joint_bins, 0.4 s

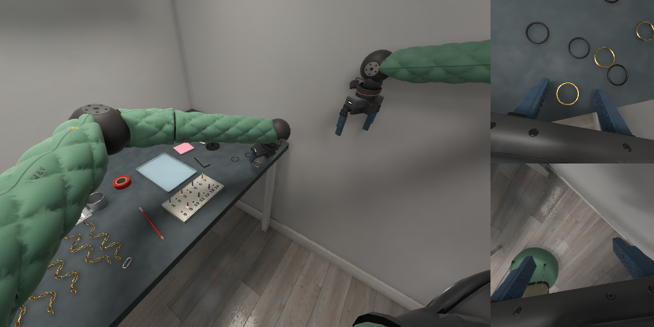R joints -13 110 9 112 106 -78 24, 623 -589 210, 0 0 -100, 0 -100 0, 110. L joints 91 -3 -103 85 63 -84 107, 774 -288 40, 48 13 -87, 25 -97 0, 64. Torso joints 592. Camera 144 -33 562, 74 -23 -64, -30 -96 0

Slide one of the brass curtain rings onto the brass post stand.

128 128 128 128 128 128 128 255 128 128 128 128 127 128 130 149 128
